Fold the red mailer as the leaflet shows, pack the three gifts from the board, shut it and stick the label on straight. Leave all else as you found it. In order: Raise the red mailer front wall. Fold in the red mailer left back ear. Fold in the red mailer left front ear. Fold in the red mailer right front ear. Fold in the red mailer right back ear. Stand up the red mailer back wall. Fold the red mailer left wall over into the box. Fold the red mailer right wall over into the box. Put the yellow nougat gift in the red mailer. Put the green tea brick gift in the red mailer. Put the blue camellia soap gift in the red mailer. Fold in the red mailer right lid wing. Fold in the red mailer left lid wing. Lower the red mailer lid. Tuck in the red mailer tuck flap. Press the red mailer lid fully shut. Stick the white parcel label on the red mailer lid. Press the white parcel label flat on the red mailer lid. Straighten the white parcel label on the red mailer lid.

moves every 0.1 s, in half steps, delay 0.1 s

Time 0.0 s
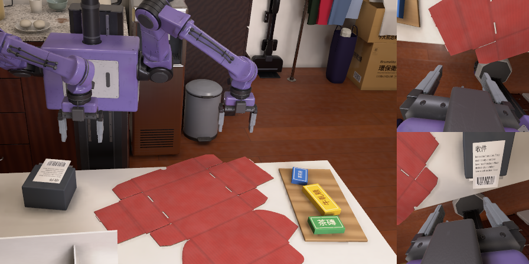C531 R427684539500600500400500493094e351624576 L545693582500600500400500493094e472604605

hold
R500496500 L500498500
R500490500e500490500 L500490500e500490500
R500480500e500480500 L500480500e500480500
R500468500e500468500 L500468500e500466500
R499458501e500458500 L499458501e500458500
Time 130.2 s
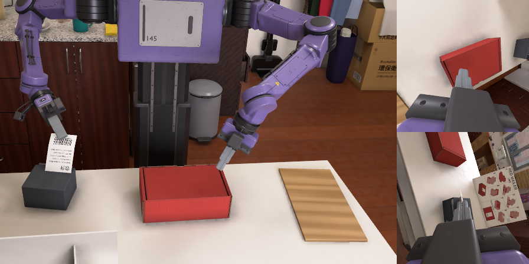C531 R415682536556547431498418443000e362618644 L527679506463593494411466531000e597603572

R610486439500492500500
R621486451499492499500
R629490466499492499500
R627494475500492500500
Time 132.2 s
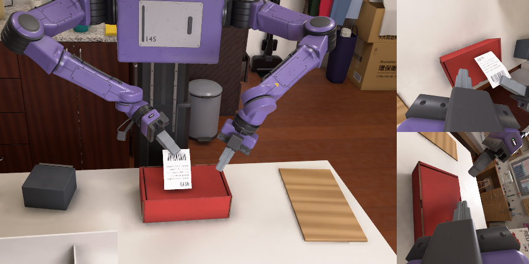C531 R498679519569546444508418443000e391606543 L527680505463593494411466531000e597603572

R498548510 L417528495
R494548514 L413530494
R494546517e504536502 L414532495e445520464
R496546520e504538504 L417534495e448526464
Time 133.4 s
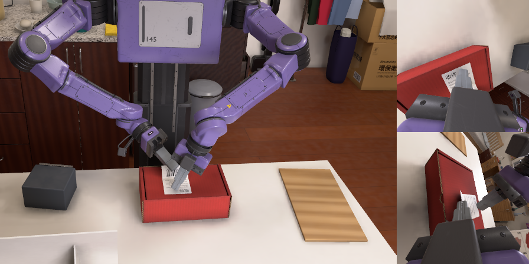C531 R497696524568546444508418443000e394619544 L498697503463593494411466531000e575612558

L500486500
R500500500500500500510 L498472507
R500498500500500500509 L494476535
R499496501 L490494563e526482511
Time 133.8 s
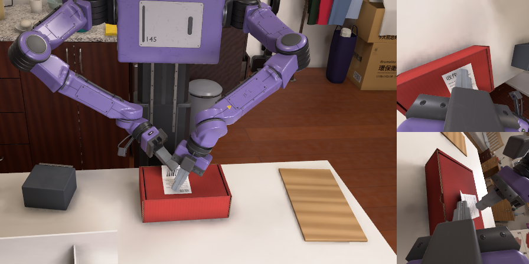C531 R497696524568546444508418443002e394619544 L498696503463593494411466531000e576611558

R490490509 L490516560e519496509
R480484516 L496528534e508514506
R465478518 Le497512500
R450474514
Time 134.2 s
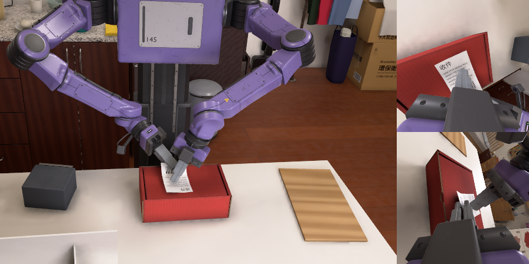C531 R496694526568546444509418443009e392618544 L497697512463593494411466531000e579610559

R426472506500498500500 L501490499
R401468493500498500513e398462567 L497476506
R385470484 L493474537
R380472482500500500528 L487494566e519484509
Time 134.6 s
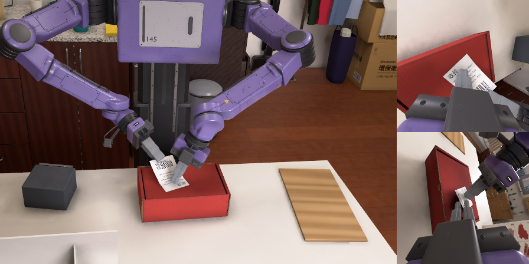C531 R484690526568547444509418443013e380612550 L497697512463593494411466531000e579609559

R380476482 L490516563
R383478483500500500519 L496528534
R385480481 L500524508
R390480481 L500512500
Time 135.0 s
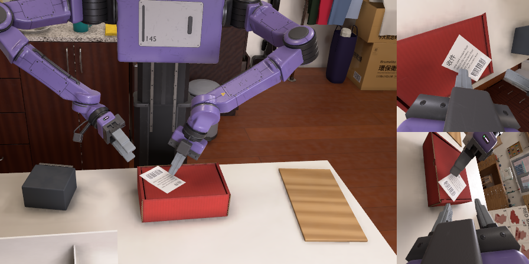C531 R463685523568547444509418443060e361607570 L495697522463593494411466531000e581608560

R420488487 L500486500
R459494494 L503466500500500500510
L520444492500500500509
L542434483500500500510e539468521
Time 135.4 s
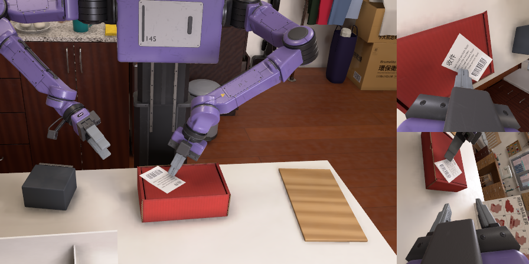C531 R447682521569547444509418443060e353608590 L495697522463593494411466531010e581607560

L569440474e551478535
L588452471500500500518
L599464466
L602468463500500500513
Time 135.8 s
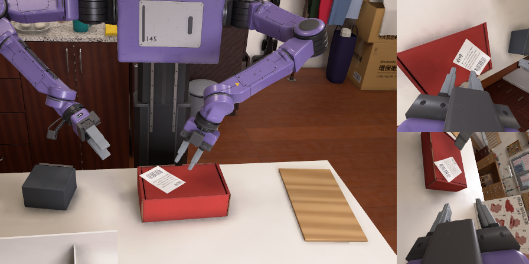C531 R448682521569547444509418443060e353608590 L505686518463593494411466531034e589602565

L602470463e546498542
L602470463500500500513e542502540
L603470465
L598472467
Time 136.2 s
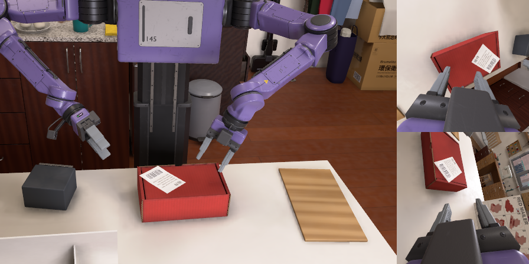C531 R448682521569547444509418443060e353608590 L523681512463592494411466531060e598601573

L567480476
L533490489
hold
hold
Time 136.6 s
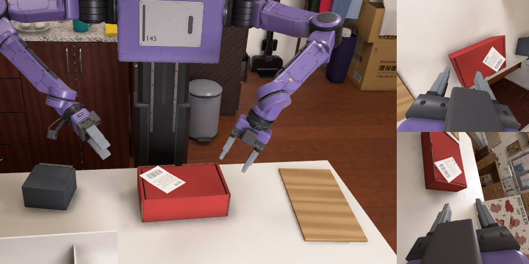C531 R448682521569547444509418443060e353607589 L536677507462592494411466531060e602601577

hold
R507496496507508502503 L498504504499508496503
R513496493514516503500 L497508508497516494500
R519496491521522505503 L497512511498522491500
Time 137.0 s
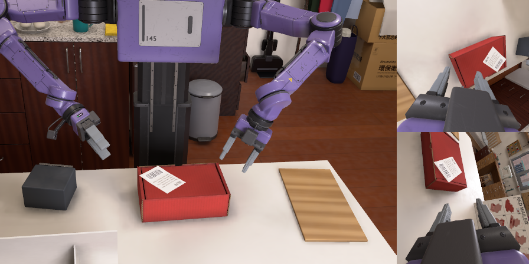C531 R448682521568547444508419442063e353607589 L536677508463593494411467532063e602600577

R519500491525524507500 L495514513498526491500
R519498491529526508503 L497516514496530490503
R522498491531528510500e551426404 L495516515496532490500e493508493
R522498491531530510503e566412398 L496518517495532488500
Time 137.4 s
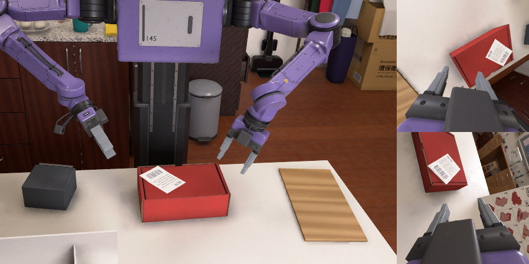C531 R451681519558557442502428431069e357602579 L535679510467595497416472546066e600601576

R522498491531532510500e583404399 L496516517495530488500
R522496491531532510504e591408413 L498516515495530488503
R524496491531530510500e594416427 L498516515495532488500
R526498493529530508503e594430440 L495516515498532489500
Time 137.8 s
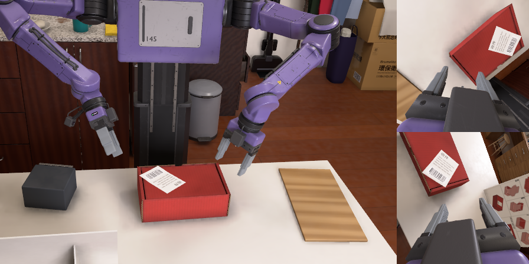C531 R454681518546569444493440420076e370586562 L535682512473596500423479560069e599602574

R526500493531530507500e591440451 L495516515496532490500
R530502494531530507503e592448458 L495516515495530488504
R533504494532530508500e592454464 L497518514495530488500
R535508497531530510500 L497516514495530488500
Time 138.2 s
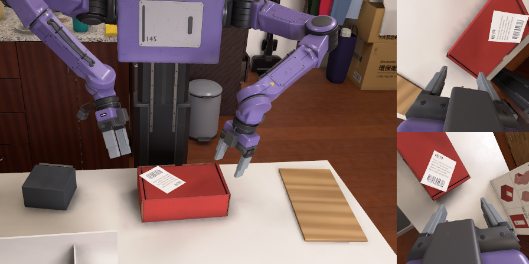C531 R459681516530582452478457412082e386575553 L534685515481598502437486576073e598602573

R538510497531530510500 L495516515498532489500
R541512497529530508505 L495516515495532488504
R547516498531530507500 L497516514495532488500
R548520499531530507500 L497516514495530488500
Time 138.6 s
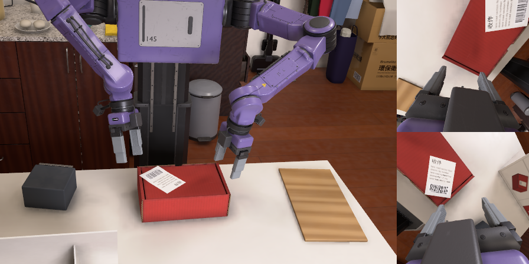C531 R466683515518592464464472411087e402569548 L533688518488599503452492587077e596602571

R551522499531530507500 L497516514496530490500
R552522501531530507506 L497522514496530490503e492510491
R554524502531530507500 L497534514496530490500e488518490
R557528502529528508500 L495544513496526490500e488522490
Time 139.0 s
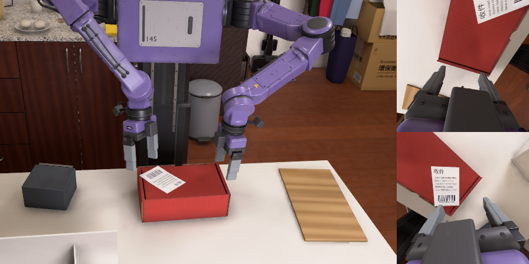C531 R475686515508598479449486415093e414573543 L533691520495600501469497595080e594603569

R562540505528526507500 L497546508499518493500e489522491
R559546505522522507500 L500540503499508496500
R541534506514514503500 L501524499
hold
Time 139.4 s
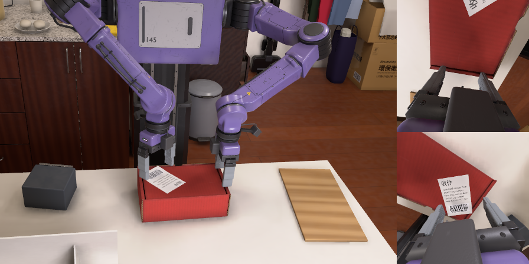C531 R484692515502600494437497422093e425583539 L532698522500600500481500598080e592607568

L500506500
R499500499
hold
hold
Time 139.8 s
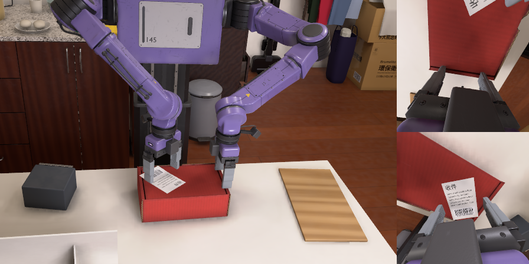C531 R488695516500600498434499425093e427586538 L532699522500600500481500598080e592607567

R501514499
R503528500 L500508500
R503534500
R501528499 L500510500
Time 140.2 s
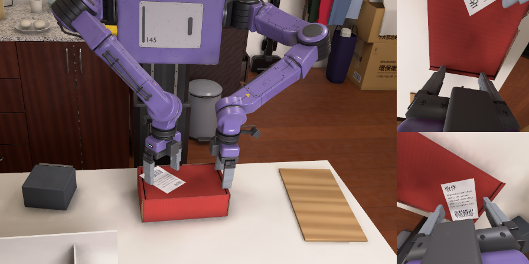C531 R488696516500600498434499425093e428587538 L532699522500600500481500598080e592607567

hold
R500508500
hold
hold
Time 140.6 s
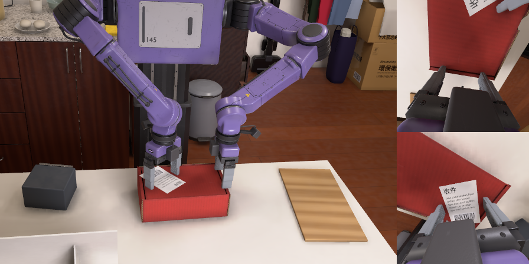C531 R488700516500600498434499425093e429589537 L532699522500600500481500598080e592607567

hold
hold
R500502500501500499495
hold
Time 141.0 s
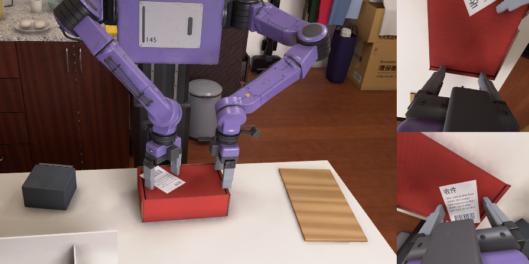C531 R488700516500600498434498425091e429589537 L532699522500600500481500598080e592607567

hold
hold
R500502500501500501495
hold
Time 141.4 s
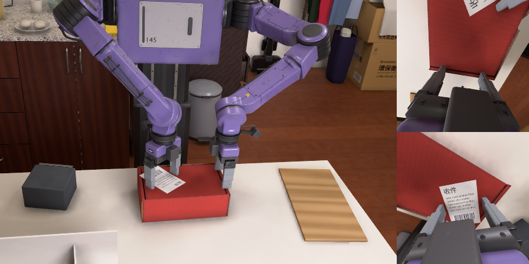C531 R488700516501600498434499425084e428589537 L532699522500600500481500598080e592607567

hold
hold
R500502497501500499495
hold
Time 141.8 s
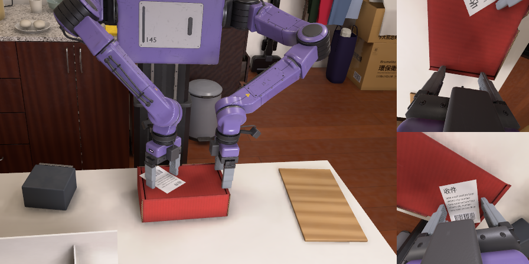C531 R488700516500600498434498425084e429589537 L532699522500600500481500598080e592607567

R500502497501500499497
hold
R500502497500500500495
hold
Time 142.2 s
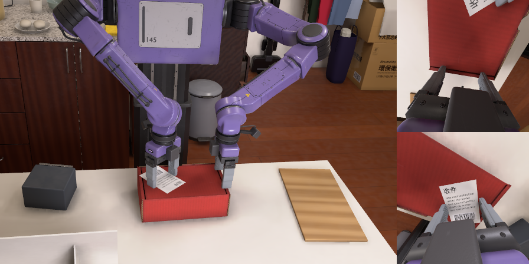C531 R488700516500600498434499425071e428589537 L532699522500600500481500598080e592607567

hold
hold
R501502499500500500497
hold
hold
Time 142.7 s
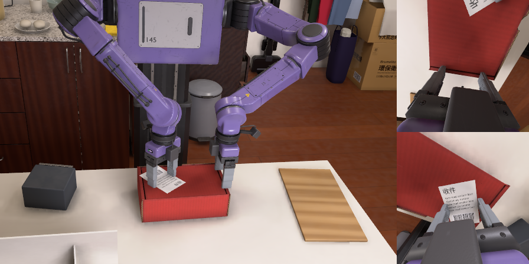C531 R488700516500600498434498425069e428589537 L532699522500600500481500598080e592607567

hold
hold
hold
R503504500501506499500
R507504502501512499500
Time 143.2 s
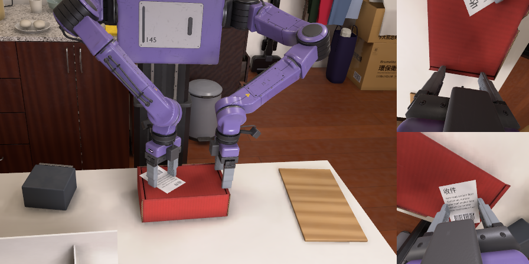C531 R488700516500600497434498425068e429589537 L532699522500600500481500598080e592607567

R510504502501516499500
R510504502503518500500
R510504502501518499500
R508504500501516499500
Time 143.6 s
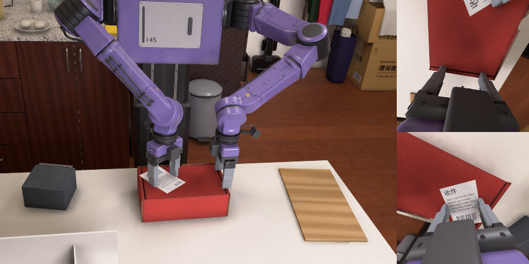C531 R489700516500600497428498431068e429589537 L532699522500600500481500598080e592607567

R507504499501510499500
hold
hold
hold
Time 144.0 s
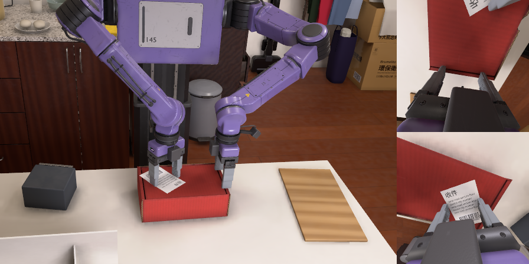C531 R490700516500600498423499436068e430590537 L532699522500600500481500598080e592607567

R500492500501516499496 L500500500
R497482503500530497500 L497490500
R493478504502544496500e484474504 L490482498
R490482507500546494496 L485476498
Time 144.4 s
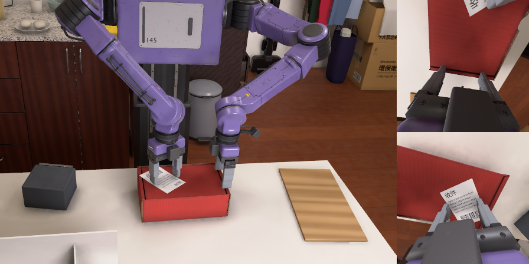C531 R490698516501600498416499445064e430589537 L532699521500600500481500598080e592607567

R487488507500546494500 L476480498e490494493
R488494508500546497500 L472488496497500500500
R488496508500546497500 L470496495
R490498507500546497497 L471500492497500500500
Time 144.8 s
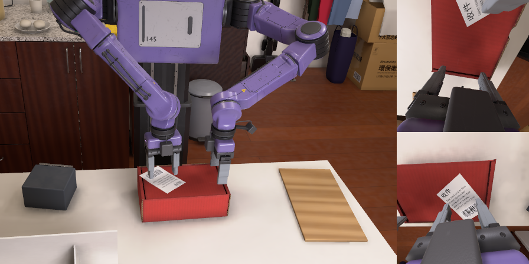C531 R488696518503600497404502471060e427585538 L528696521500600499481501598080e590605566

R488498508500546497500 L472500493
R488498508500544497500 L468500494497500500500
R488498508500544497500 L469500496
R490498507499546496496 L470502495497500500500
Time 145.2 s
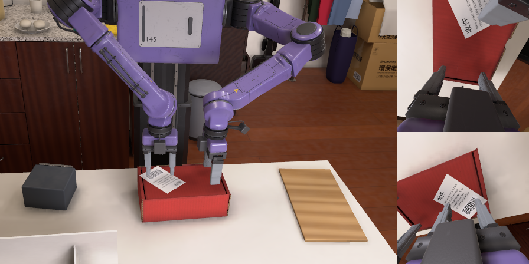C531 R486696519504600496400504499057e425584538 L523696520500600498481502598080e586605563

R490500507500546494500 L473508495e482508489
R490500507500546494500 L478514496e483514491
R488500508500546497500 L485518498e490518495
R488500508500546497497 L493518498e490510495
